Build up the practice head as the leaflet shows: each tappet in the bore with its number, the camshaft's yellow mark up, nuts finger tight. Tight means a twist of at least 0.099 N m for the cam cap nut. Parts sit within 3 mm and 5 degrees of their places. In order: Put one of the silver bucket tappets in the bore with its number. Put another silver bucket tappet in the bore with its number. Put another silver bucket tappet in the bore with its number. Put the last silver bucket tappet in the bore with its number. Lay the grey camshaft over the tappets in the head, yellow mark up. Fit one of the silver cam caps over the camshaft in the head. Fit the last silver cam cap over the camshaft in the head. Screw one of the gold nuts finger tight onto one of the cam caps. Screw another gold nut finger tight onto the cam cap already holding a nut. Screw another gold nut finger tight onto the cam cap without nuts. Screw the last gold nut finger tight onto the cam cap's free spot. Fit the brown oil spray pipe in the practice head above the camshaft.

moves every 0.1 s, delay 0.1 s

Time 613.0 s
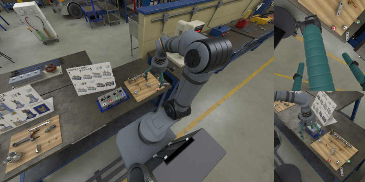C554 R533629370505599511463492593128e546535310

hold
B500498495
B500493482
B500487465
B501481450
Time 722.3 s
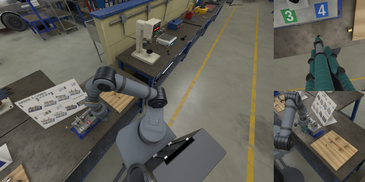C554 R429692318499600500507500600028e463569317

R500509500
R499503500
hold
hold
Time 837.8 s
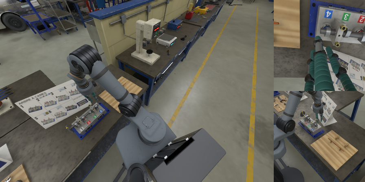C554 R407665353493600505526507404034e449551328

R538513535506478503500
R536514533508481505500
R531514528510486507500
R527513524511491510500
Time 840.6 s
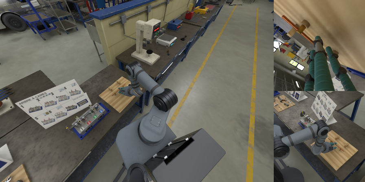C554 R450701401436557551544582464034e491601371

R494504504
R497500503
hold
hold
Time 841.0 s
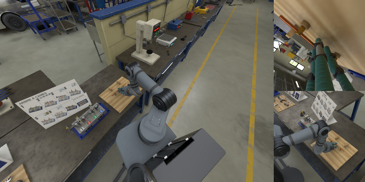C554 R448702402436557551545582464019e490602371

hold
hold
hold
hold
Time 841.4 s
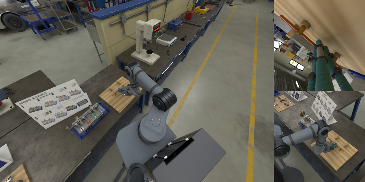C554 R448702403436557551545582464014e490602371

R500487500
R500473499
R498460496
R493452492
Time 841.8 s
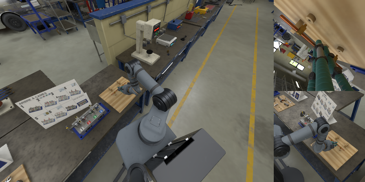C554 R448695402436558551545582464014e490596370

R485454482
R478461471
R472471463
R468478458
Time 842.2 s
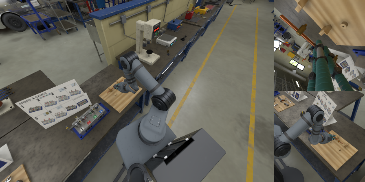C554 R441676393436558551545582464014e486577360

R467481456
R468482456
R469482456
R469482456
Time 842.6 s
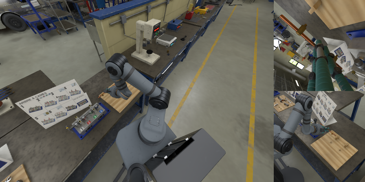C554 R427668374436557551545582464014e473568340

R468482456
R468482456e521488453
R468482456501500500500e525490459
R471480454e506488467
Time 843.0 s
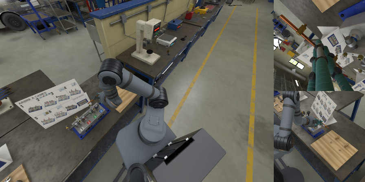C554 R414660355437557552544582464014e472560319

R468481457e490487472
R466484458
R468484456
R471488456
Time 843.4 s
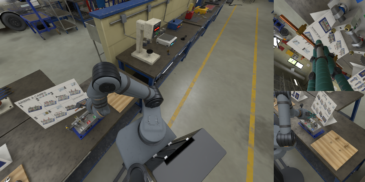C554 R401651336436558551545582464014e470555306

R476507464
R481527475
R490534488
R498529496
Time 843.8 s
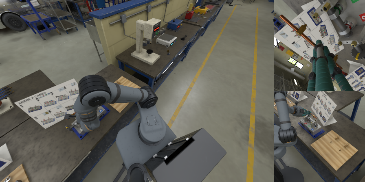C554 R391655323436557552545582464014e461559295

R502518501
R501510501
hold
hold
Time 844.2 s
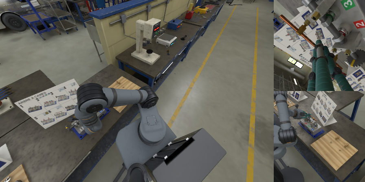C554 R390664322436557551545582464014e456567292

hold
hold
hold
R500504500
R501508499
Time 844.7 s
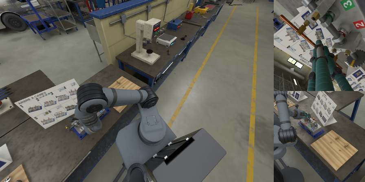C554 R390664322436557551545582464014e456567293

R501509499499500500500
R500508499
R500507499
R500505500500500500507
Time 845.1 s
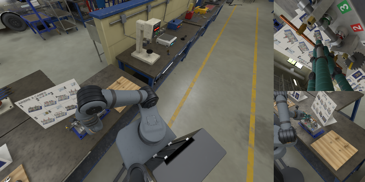C554 R390668322436558551545582464014e455570292

R500505500
R500506500
R500505500
R500504500
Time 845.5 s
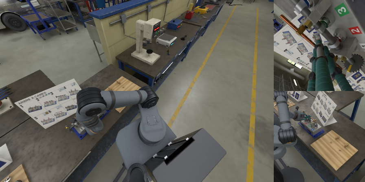C554 R390670322436558551545582463014e454572291

hold
hold
R500501500
hold
R500501500499500500510
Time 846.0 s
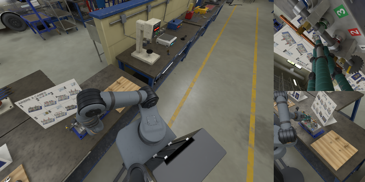C554 R390671322436557551545582464014e453573291

R500501500500499499500
R500501500501499499500
hold
hold
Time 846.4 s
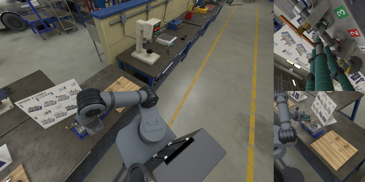C554 R390671322436558551546582465024e453573291

hold
R506494496
R512486491
R514473489
R513464489
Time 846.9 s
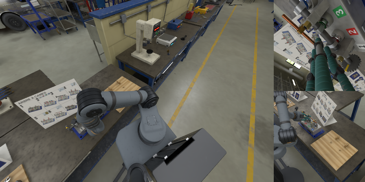C554 R393669320436558550546582465024e456570290

R510462492
R506463495
R503470498
R502479499
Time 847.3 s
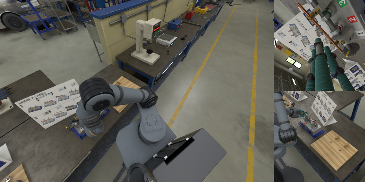C554 R397653316436558550546581465024e465557291

R500488499501500500500
R500493499
hold
hold
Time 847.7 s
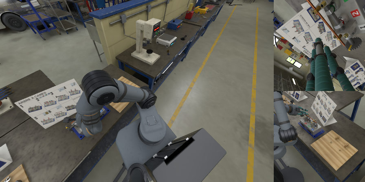C554 R398646316436558550546582465024e469552293

hold
hold
hold
hold
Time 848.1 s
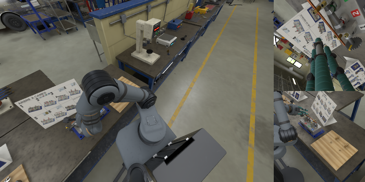C554 R398646316436558551546582465024e469552293

hold
hold
hold
hold
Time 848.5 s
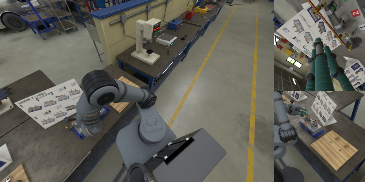C554 R398646316436558551546582465024e469552293

done
